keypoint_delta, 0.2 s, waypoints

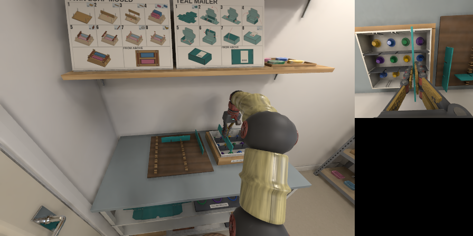R 329 562 635, -1 100 5, -99 -1 -11, 4. Base. Camera 707, 0 56 83, 100 0 0

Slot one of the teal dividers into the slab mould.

R501517501496499499505499500 B501500500
